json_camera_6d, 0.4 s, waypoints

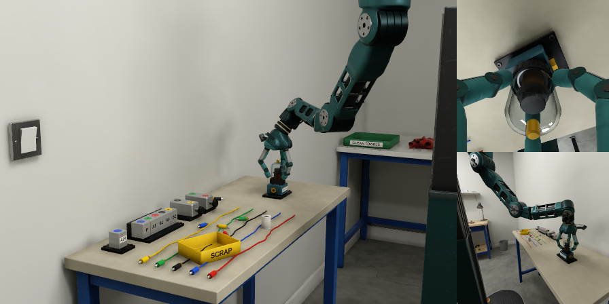R 176 78 1995, 0 98 18, 100 -2 9, 50, tips 0 -34 151, 29 17 152, -28 16 152. Base. Camera 519, 0 -98 -18
{"arm": {"position": [0.176, 0.078, 1.995], "rotation": [-0.096, -0.182, 0.979, 0.995, -0.016, 0.095], "gripper": 0.050, "thumb": [0.000, -0.034, 0.151], "index": [0.029, 0.017, 0.152], "middle": [-0.028, 0.016, 0.152]}, "base": [0.000, 0.000, 0.000]}

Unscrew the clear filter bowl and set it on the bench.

{"arm": {"position": [0.176, 0.078, 1.995], "rotation": [0.711, -0.128, 0.692, 0.703, 0.132, -0.699], "gripper": 0.045, "thumb": [0.000, -0.032, 0.152], "index": [0.027, 0.015, 0.153], "middle": [-0.026, 0.015, 0.152]}, "base": [0.000, 0.000, 0.000]}
